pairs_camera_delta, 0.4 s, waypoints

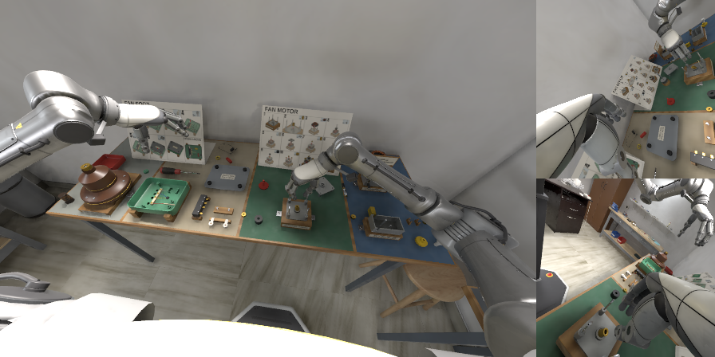R 117 59 654, -5 66 75, -99 6 -12, 25, tips 15 30 134, 25 71 136, 7 71 135, -11 43 71. L -318 -115 556, -5 43 90, -77 56 -30, 104, tips 9 10 133, 25 -112 135, 7 -113 135, -11 -113 131. Base. Head 7 49. Camera 682, 0 -66 -75

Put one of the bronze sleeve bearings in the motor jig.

R: position x=+0 y=+2 z=+0 rotation rx=-0.1 ry=+16.3 rz=+17.8 grip=+1 thumb thumb_x=+0 thumb_y=+0 thumb_z=+0 index index_x=+0 index_y=+0 index_z=+0 middle middle_x=+0 middle_y=+0 middle_z=+0 ring ring_x=+0 ring_y=+0 ring_z=+0 | L: position x=+0 y=+0 z=+0 rotation rx=+0.0 ry=-0.1 rz=+0.0 thumb thumb_x=+0 thumb_y=+0 thumb_z=+0 middle middle_x=+0 middle_y=+0 middle_z=+0 | base forward=+0 left=+0 turn_left=+0.0
